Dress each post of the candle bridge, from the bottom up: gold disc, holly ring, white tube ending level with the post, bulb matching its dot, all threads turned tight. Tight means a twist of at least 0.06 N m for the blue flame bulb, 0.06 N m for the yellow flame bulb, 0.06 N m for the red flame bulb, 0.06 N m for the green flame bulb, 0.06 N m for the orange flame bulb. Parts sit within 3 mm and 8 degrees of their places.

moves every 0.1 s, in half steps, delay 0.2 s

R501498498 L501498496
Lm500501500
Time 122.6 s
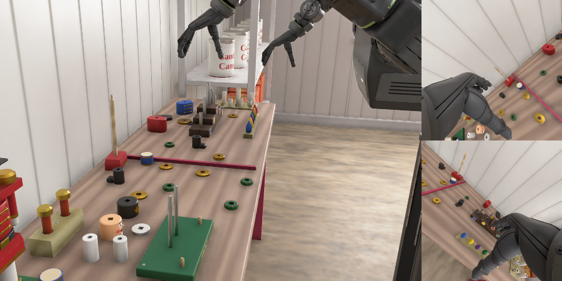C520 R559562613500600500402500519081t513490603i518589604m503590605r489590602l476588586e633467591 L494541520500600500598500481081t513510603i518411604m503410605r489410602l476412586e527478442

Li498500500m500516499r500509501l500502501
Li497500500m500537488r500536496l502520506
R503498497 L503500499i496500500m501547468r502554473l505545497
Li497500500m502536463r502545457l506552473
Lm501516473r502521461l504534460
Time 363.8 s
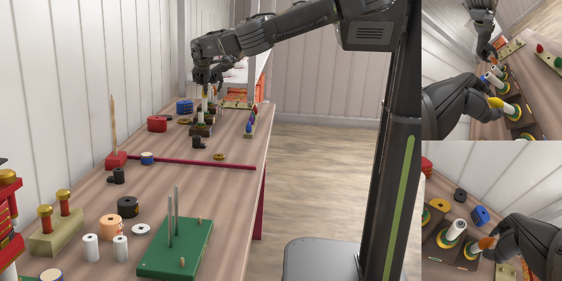C520 R504600679500600500410500543018t512518604i513561605m505536556r492534549l482533545e591525693 L495591631500600500508500400019t514482605i512440605m505463556r492466550l482467545e531531544

Ri500500501m500500503l500500501 Lm500500505l500500501
Rr500500502l500500501 Lm500500502r500499503l500500501
Rm500500501l500500501 Lm500500502r500500502l500500501
R503498499500498500500l500500501 L501498496500498500500m500500501l500500501
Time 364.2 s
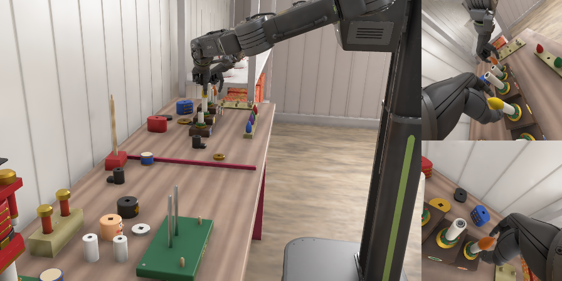C520 R504600680500600500410500543019t513517604i513562606m505536561r492533554l482533547e591525693 L495591631500600500508500400019t513483605i512439605m505463561r492466554l482467548e531531544

R501498496500482500500r500500501l500500501 L499500496500482500500l500500501
R500498494500460500500l500500501 L499500496500460500500l500500502
R499500491499430497500l500500501 L500500494500430500500
R501500492499404497500l501500501e489462507 L502498494500406500500
R500498494500398500500e480458504 L503496497502398501500
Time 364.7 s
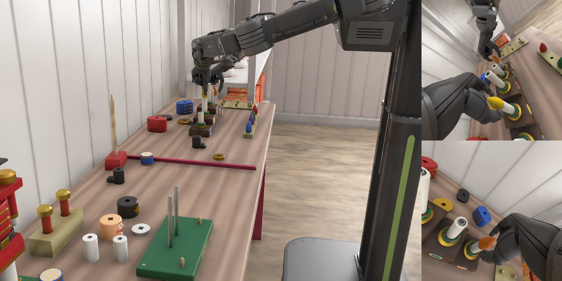C520 R504601679500600500405500531019t513517604i513562606m505536562r492533555l482533549e592524694 L494591631500600499521499402019t513483605i512439605m505463562r492467555l482467549e530531542

R498494499499406504500 L504496499502404501500
R496492501500434506500m500501501l500500501 L503496499503432503500
L501496498501462503500
hold
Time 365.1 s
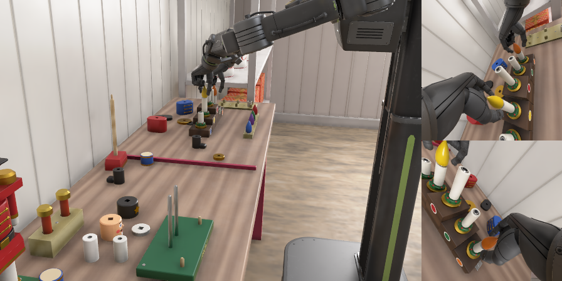C520 R505601679502600500401502483019t513517604i513562606m505536562r492533555l482533549e590519695 L495591630501600499563499423019t513483605i512439605m505463562r492467555l482467550e530530541

R502496494500496500500
hold
hold
hold
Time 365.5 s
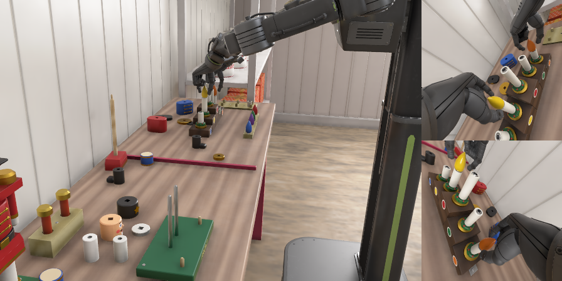C520 R504601679500600500405500468019t513517604i513562606m505537562r492533555l482533550e589519695 L495591630500600500575500434019t513483605i512439605m505463562r492467555l482467550e530531542

hold
hold
L504498499
R504498499
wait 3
Ri500497500 Lt499498500i500501500
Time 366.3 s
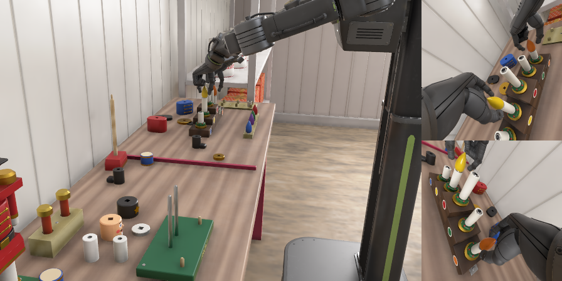C520 R504601679500600500405500468019t513517604i513562606m505537562r492533555l482533550e590519695 L495591631500600500575500434019t513483605i512439605m505463562r492467555l482467550e531531543

R503496497t500504501i500494500 L503500497501498498500t499495500i500505500
Ri500493500 Lt500495500
Rt500504500i500493499 Lt500495500i500505500
Rt499506500i500493500 L501498496502500501500t500495500i500505500
Ri500498500 Lt500496500i500505500
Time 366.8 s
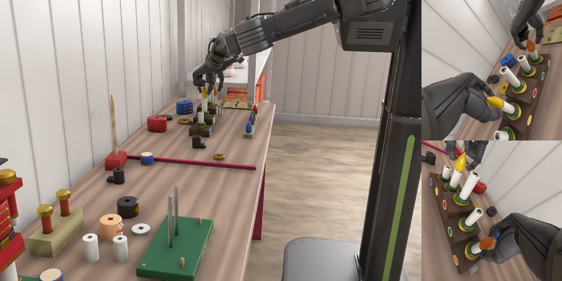C520 R504600679500600500405500468014t513520605i513556606m505537562r492533555l482533550e590519695 L495591630500600500576500435013t512478605i513442605m505463562r492467555l482467550e531531543

Rt500505500 Lt500496500i500501500
Rt500501500i500497499 Lt500495498i501506498
Rt501511496i502483495m500500499r500501499l500500499 Lt502484494i503517494m500500498r500499498l500500498
R501498496500502500500t502521492i504473490m500500497r500500498l500500498 L501498498500502500500t503475489i505527488m500500497r500500497l501500498
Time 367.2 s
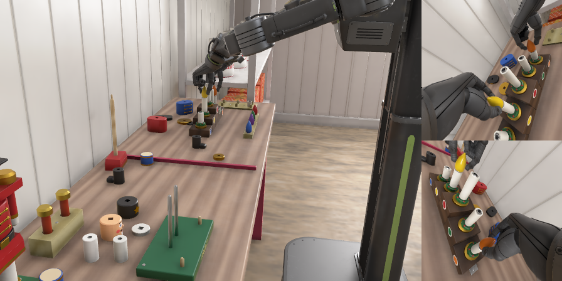C520 R504600679500600500405500468009t512525605i512556606m505537563r492533555l482533550e590519695 L495591630500600501576500435009t513475605i513444606m505463562r492467555l482467550e531531542

R503498497500514500500t504528487i507467484r500500497l501500498 L503498499500514500500t503473488i505529487
R503498497500528500500m500500497l501500498 L503496499500528500500m500500497r500500498l501499498
R506500496500540500500m500500497r500500498l501500498 L501498496500542500500t504473488i505527488r500500498
R504500495500548500500r500500498 L501498496500548500500m500500497r500500498l500500498
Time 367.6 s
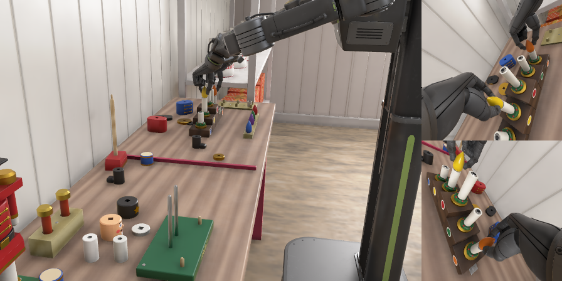C520 R504600679500600500404500471006t512527604i514553606m505537560r492533553l482533548e590519695 L495591631500600500573500432006t512474604i513447605m505463559r492466553l483467548e530531542

R503500497500552500500m500500497r500500498l500500498 L503498499500552500500i505527487r500500498l500500498e494484498
R503498497500552500500 L503498499500550500500
R503498499502546501500t508527488m500500498r500500498l500500498 L504498499502544501500t499474488m500500498r500500498l500500498
R504498499502538501500t510527488i506470485m500500498r500500498 L503498499502536501500
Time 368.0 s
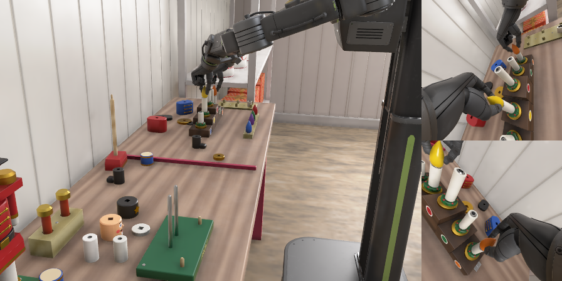C520 R504600679500600500400500500005t508527604i513553606m505537556r492533551l482533546e591519695 L495591630500600500550500413005t516473604i513447605m505463556r492466550l482467545e529529541

R504498501502526501500 L503498499502524501500
Rt512527488m500500498r500501498l500501499 Lm500500498r499499499l500499499
hold
R504498499500502500500
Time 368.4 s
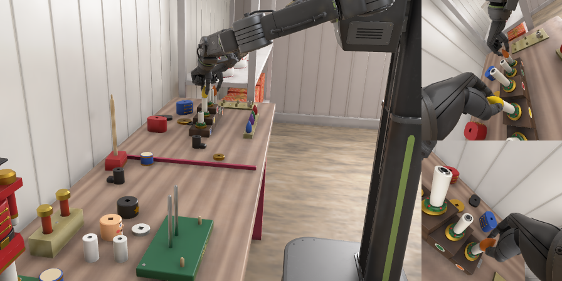C520 R504600679500600500401500516005t507527603i514552606m505537554r492533549l482533544e591521695 L495591630500600501536500407005t518473604i513447605m505463555r492466549l482467544e529529541

Rt514527487m500501499r499501499l500501499 Lt495474488m500499499r500499499l500499499
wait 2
R504500499501514498500 L503498499500514500500
R504498499500526500500t515527487r500501500 L504498499500526500500
R504498499500526500500 L504498499500526500500
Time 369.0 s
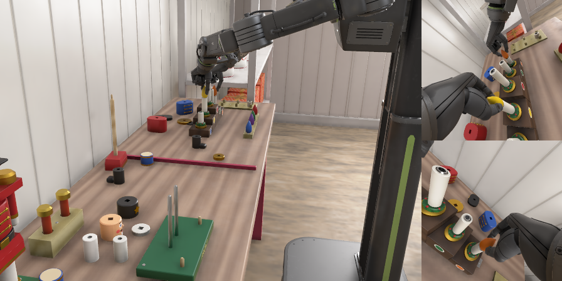C520 R504600679500600500402500518005t507528603i514552606m505538553r491535547l482535543e591521695 L495591631500600501534500406006t517473604i513448605m506462553r492465547l482465543e529529541

hold
R503498497 Lt493474488i505526487r500499499
Rt516527487
hold
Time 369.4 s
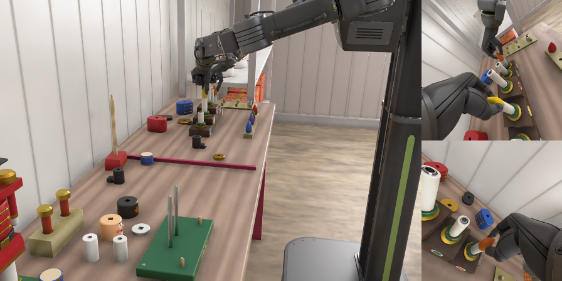C520 R504600679499600500404499529005t508528603i514552606m505538553r491535547l482535543e591522695 L495591631500600500523500403005t518473604i513448605m506462553r492465547l482465543e530530542

hold
Rt509515495i501485494 L503496497t495486495i502514495
Rt499500500i500499500 Lt501500500i500500501
Rt500499500i500501500 Lt500501500i500499500
Rt501499500i501501500 Lt500501500i500499500
R503498497t501498500i500501500 L501498496t499502499i500498499
R503494497t501497500i500502500 L501494496t499502500i500498500
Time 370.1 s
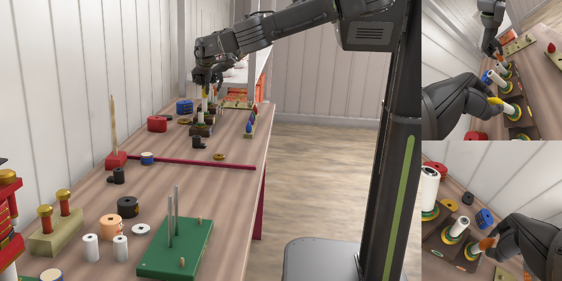C520 R504600679499600500404499529008t506526603i514555606m505538553r491535547l482535543e591522695 L495591631500600500523500403009t518475604i513446605m506462553r492464547l482465543e530530542

R504474495t503491500i499507499m500499503r500500502l500500501 L506480496t497510500i500491500m500501504r500501503l500501503
R508452494t504490501i499511499m500498506r500499503l500498505e508476509 L513462492t497509500m500500505
R521436480500498500500t504492501i499508499m500498506r500498504e518468514 L533460481t496507500m500500505r500502506l500502505
R540434462t503496501i499503500m500499506r500499505l500499502e528468517 L555472467500502500500m500500505r500500504
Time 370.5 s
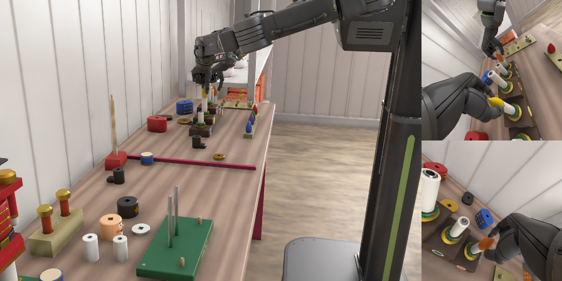C520 R504597679500600500404500530018t509519604i513561605m505537555r491535549l482534545e592521695 L495588631500600500523500403019t516482604i513439605m506463556r492465549l482466545e529529541

R564464439500494500500m500500504l501500501e535484516 L579506456500504500500m500501504r500500502l500500503
R582500422501494498500r500500503l501500501 L594534449m500501504r500500502l501500501
R594534411501492498500l501499502 L602556445500506500500l501500501
R598552406501492498500r500500502l500500501 L606566444501506498500l500500501
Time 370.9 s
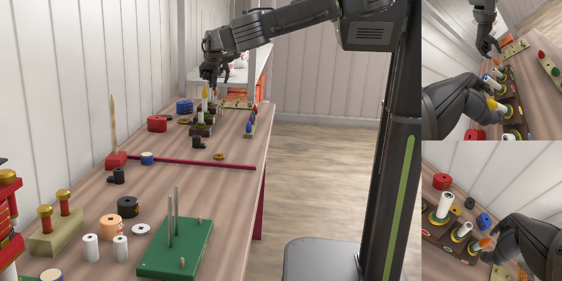C520 R513590671499600500404499527023t512515605i512564605m505536561r492534554l482533548e598517698 L506587625500600500522500402023t513485604i513436605m506463561r492466553l482467548e527528531

R598558406498490499500m500500501l500500501 L606570444501506498500r500500502l500500501e518544445
R598560406498490499500l500500501 L605572443501506498500l500500501
R595564409498492499500 L599576448500506500500
R588568415500492500500 L589578451500506500500
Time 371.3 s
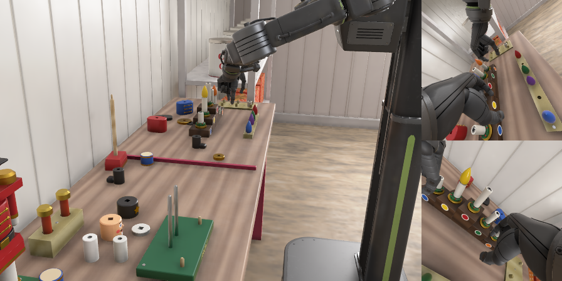C520 R529599656500600500403500523023t512515605i512564605m505536562r492534555l482533549e601522698 L523598616500600501519501402023t513485604i513436605m506464562r492466555l482467550e530536521

R568568434 L568572465
R546560456e490538484 L543560476
R524540476 L523538488
hold
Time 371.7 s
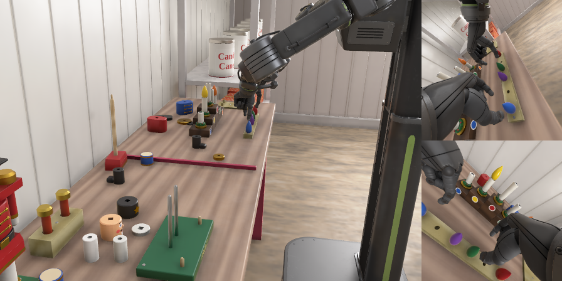C520 R541610645500600500402500519023t512515605i512564605m505536563r492534556l482532550e602530695 L535610610500600501516501401023t513485604i513436605m506464562r492466555l482467550e535544515

L503506497
hold
hold
L501498498
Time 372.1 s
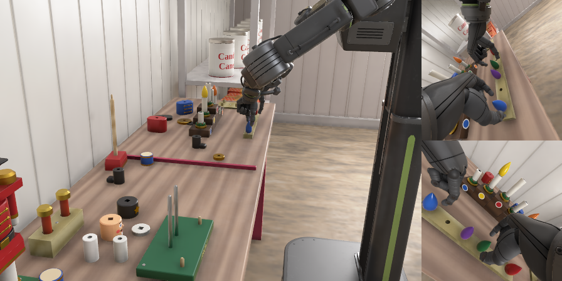C520 R542613644500600500402500519023t512515605i512564605m505536563r492534556l482532550e601531695 L536613610500600501516501401023t513485604i513436605m506464562r492466555l482467550e536546515

hold
hold
R500500500 L500498500
hold
hold
L501498498
R501498498
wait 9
R500514500t501506500i500494500 L503514497498500499500t499496500i500504500
R499528502 L503524497
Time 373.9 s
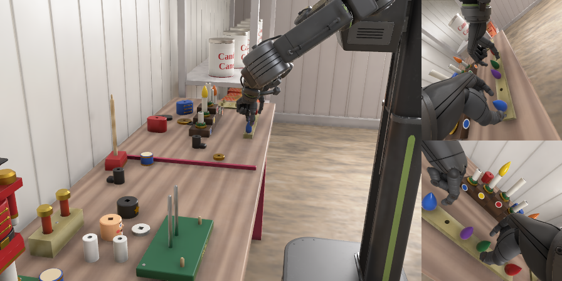C520 R542613644500600500402500519023t512515605i512564605m505536563r492534556l482532550e601531695 L536613610500600501516501401023t513485604i513436605m506464562r492466555l482467550e536546515

R499530502i500494500 L503528497498502499500t500496500i500504500
R500522500t500505500i500494500 L503522497t500497500i500504500
Rt500505500i500494500 Lt500497500i500504500
R503504499t500505500i501494500 Lt500497500i500504500
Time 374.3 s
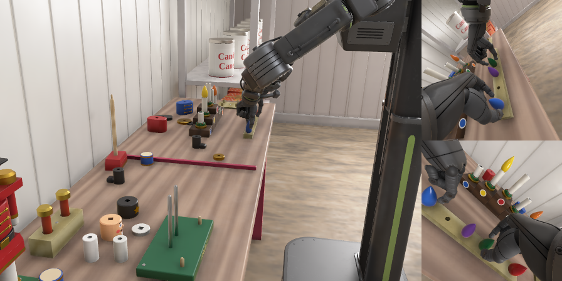C520 R542617644500600500402500519014t513521605i513557606m505536563r492534556l482532550e600533694 L536617610500600499516499401016t513481604i513441605m506464562r492466555l482467550e537547516

Rt500505500i501494500 Lt500497500i500504500
Rt500503499i501495499m500500499 Lt500497500i500504500
Rt501507498i501492498m500500498r500500498l501501498 Lt500497500i500504500
Ri501493497m500500497 Lt500497500i500504500
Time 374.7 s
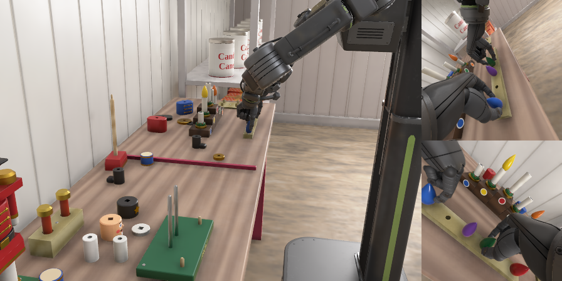C520 R542618644500600500402500519009t513523605i513554606m505536563r492534556l482532550e600534693 L536618609500600500515500401011t513478604i513445605m506464562r492466555l482467550e537547517

R501500498t501511497i501491497m500500497r500500497 Lt500497500i500499500
Rm500500497l500500498 L501498498t500498500i500503499
R501498498i501490498m500500497r500500498 Lt500494499i501508498m500500498r500500498l500500498
R501494498r500500498l500500498 L501494498i501509498m500500497l501500498
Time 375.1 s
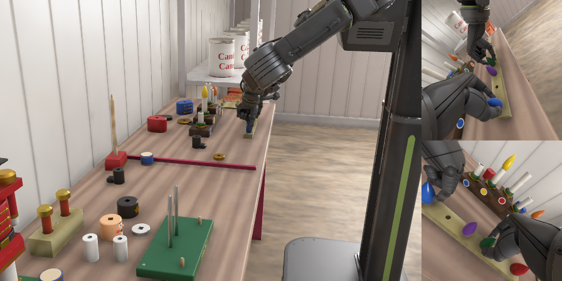C520 R542618644500600500402500519008t513524605i513553605m505536559r492534553l482533547e600534693 L536618609500600500515499401009t513476604i513446605m506464562r492466555l482467550e537547517

R501484498m500500497r500500498l500500498 L501484498t500493498r500500497
R503474499 L501472498m500500497l501500498
R503464499r500500498l500501499 L501464498t501492498m500500497r500500498
R501462498 L503462499r500500498l500500498
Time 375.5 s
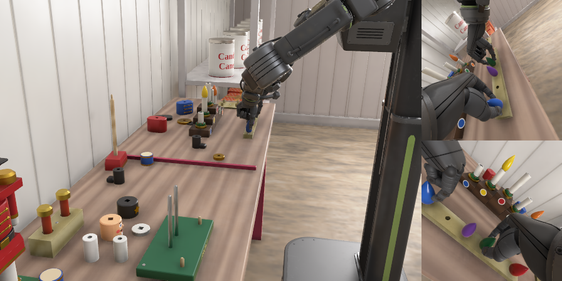C520 R542616644500600500402500519008t513524605i513553606m506537556r492534551l482533545e601533694 L536616610500600499515499401007t512476604i513448605m506463559r492466553l483467548e536547516

R501472498t500509498m500501499r500501498l500501499 L501472498m500500497r500500498l500500498
R501484498
Li501508498m500500498r500500498
L503498499
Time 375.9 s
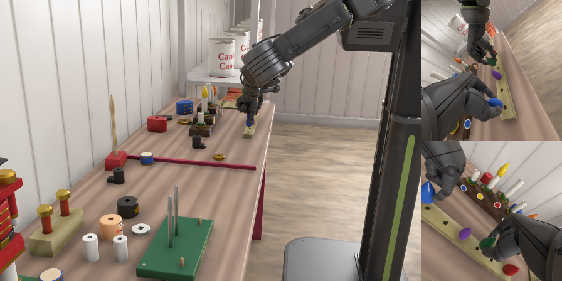C520 R542612644500600500402500519008t513524605i513553606m506537555r492534549l482534544e602531695 L536611609500600500515500401007t513475604i513448605m506463556r492466551l482467546e535545515

hold
hold
R491490503 L487492500500492500500m500499499r499499499l500499499
R479482508500502500500 L470484503500484500500e494490504
R461468517500504500500 L448474504498472499500
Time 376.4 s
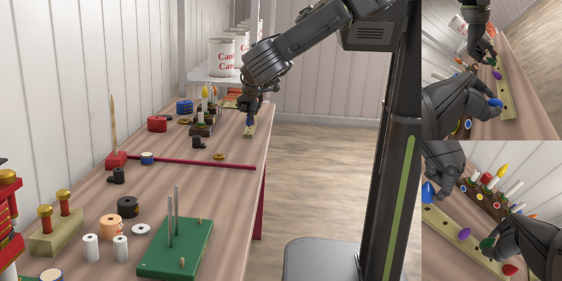C520 R542611644500600500402500519009t513524605i513553606m506538554r492535549l482534544e602530695 L536611610500600500515499401007t513476604i513448605m506463555r492466549l482467545e535545515

R446458523499506502500 L434468508498464499500
R436448530499508502500 L428464508498458499500
R428440533499510502500 L425462509498454499500
R424438534499510502500e470468503 L428462508497452501500
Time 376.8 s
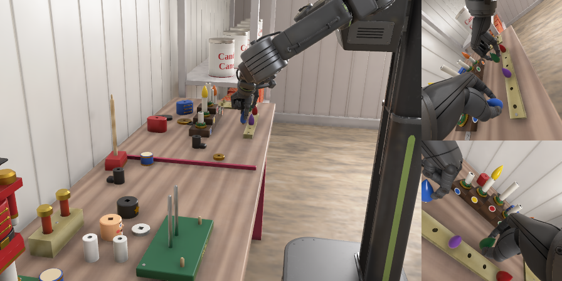C520 R535606647500600500402500521009t513524605i513552606m506538554r492535549l482534544e600527696 L528607611501600499530498405008t513476604i513448605m506462554r491465549l482466544e534543517

R421436535499512502500 L428464508497452501500
R422438534501510503500 L430464509497452501500
R423438536501512503500 L428464508496452499500e491486535
R423438536501510503500 L428464508496452499500e490482539
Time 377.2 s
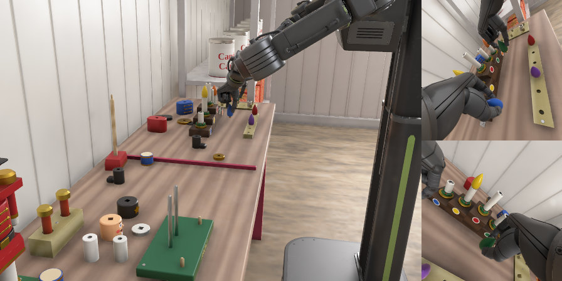C520 R522597653499600499404499527009t513524605i513552606m506538554r492535549l482534544e595523696 L515601612502600498554497416008t513476604i513448605m506462554r491465549l482466544e533543520

R424440534499510502500 L425464509496454499500
R427448531499508502500 L423466511497454501500
R436462530501508503500 L422474508497458501500
R451482522 L435490506499468502500
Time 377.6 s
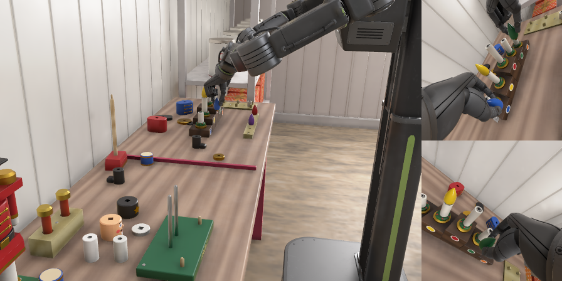C520 R509587659498600499405498533009t513524605i513552606m506538554r492535548l482534544e590519695 L503596614504600496575494434008t513476604i513448605m506462554r491465549l482466544e532540526

R470500515 L450504505499480502500
R486508506 L472510502
hold
hold
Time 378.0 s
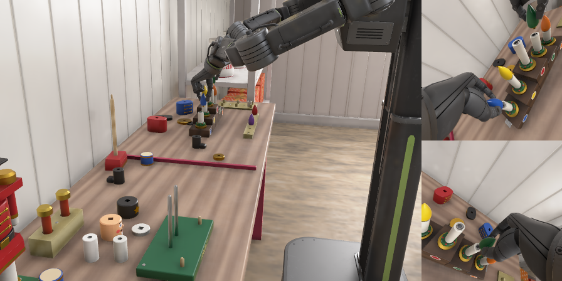C520 R501585663497600500406498535009t513524605i513552606m506538554r492535548l482534544e587520693 L492594615505600496585494448008t513476604i513448605m506462554r491465549l482466544e532539532

hold
Rt502510498r500501500
hold
hold
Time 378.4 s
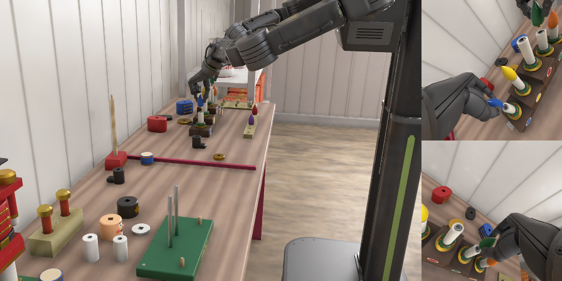C520 R501585663497600500406497535009t513524605i513553606m506538554r492535548l482534544e586520693 L491595615504600496586494449008t513476604i513448605m506462554r491465549l482466544e532539533

hold
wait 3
R501504498499500497500 L503506499
R501510498 L504512499
R503514499 L504516499
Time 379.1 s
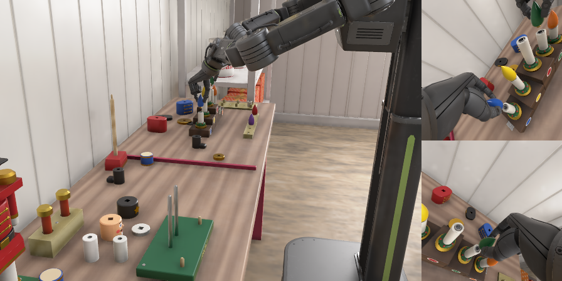C520 R501585663497600500406497535009t514524605i513553606m506538554r492536549l482534544e586520693 L491595615504600496586494449008t513476604i513448605m506462554r491465549l482466544e532539533

R503514499501500498500 L503516499
R503512497 L503514499
R501510496 L503512497
R501508496t500509498 L501508496
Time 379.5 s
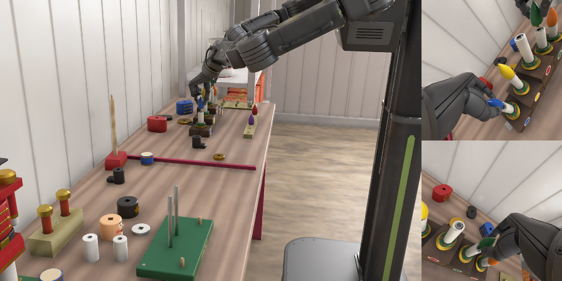C520 R501588663499600500406499535009t514524605i513553606m506538554r492536549l482534544e586521693 L492598615504600496586494449008t513476604i513448605m506462554r491465549l482466544e533540533

R501506498500508500500 L501506496500506500500
R503504499500540500500e476510484 L503504499500540500500
R503500497500578500500 L504500499500578500500
R503500497500600500500e440516459 L505500497500600500500
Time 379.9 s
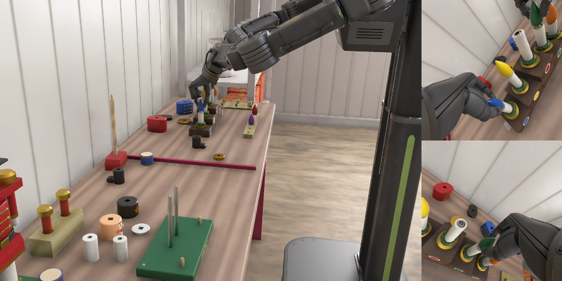C520 R501589663499600500407499537009t513524605i513552606m506538554r492536549l482534544e585522692 L492599615504600496585494447008t513476604i513448606m506462554r491465549l482466544e533540533

R504500493501604498500e419484453 L503500497502604501500
R504500493501600498500e393426442 L503498497502600501500
R504498495503602499500e379390425 L503498497502600501500
R504494499504596499500e390390418 L504496499503594499500
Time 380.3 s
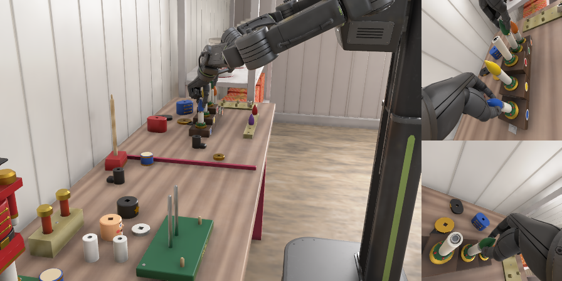C520 R501590663499600499438500579008t513524605i513553606m506538554r492536549l482534544e574520685 L492600615501600494546494412008t512476604i513448606m506462554r491465549l482466544e531537530

R504490501504582499500e414418422 L504494499503580499500
R501490503503558499500e444446440 L504492499503558499500
R502490501503534499500 L504492499502534501500
hold
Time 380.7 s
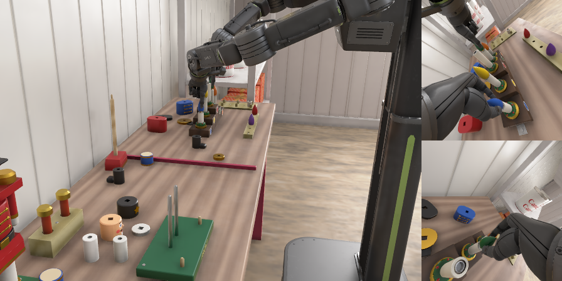C520 R501589663499600501484499599008t513525605i513554606m506538554r492536549l482534544e559505674 L492599615499600494498494400008t514476604i513449605m506462554r491465549l482466544e531536536

hold
R503496499500500500500
hold
Rt501507498i502491497 Lt500493498i500505498r500499499
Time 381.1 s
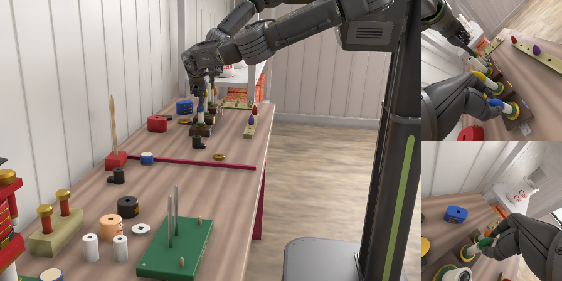C520 R502589663500600501494499600008t513525605i513552606m506537554r492536549l482534544e557503671 L492599615498600495488495401008t514476605i513449605m506462554r491465549l482466544e531536537

R502498501t500503499i500496499 L504496501t500497499i500502499r500499500
R501498503t500499500i500501500e494494494 L503498503t500501500i500499500r500501500
R498498508500490500500t500499500i499502500 L499500508502490501500t500501500r500501500
R492500512498478499500t500499500i500502500 L494502511504478499500t500501500i500497500
R484502518498466499500t501499500i500503500 L489502515507464498500t500501499i500497500
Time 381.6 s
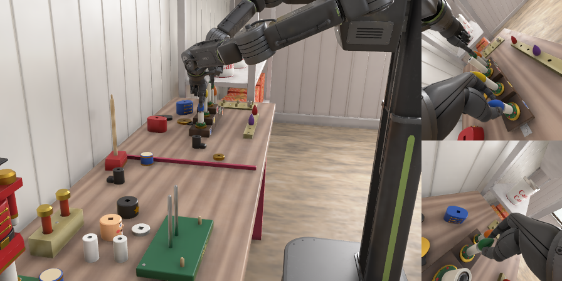C520 R501589663500600501493499600010t512522605i513553606m506537554r492536549l482534544e557502671 L492599616498600495489495401011t514480605i513449605m506462554r491466549l482466544e531536538

R479504520498458499500t501498500i500505500 L482504517509458497500t499501499i499494500r500500501
R474504521498454499500t501495499i500509500m500500503r500500502l500500502 L478504522509454499500t498505499i499489500m500502503l500501502
R474504521498452499500t501495498i500510499m500499506l500499503 L477504524504452499500t498503499i500490500m500501503r500499504l500501504
R478504522500452500500t500497498i500507499m500499506r500497503l500499502e523510526 L483502526502452501500i500493500m499500505r500500504
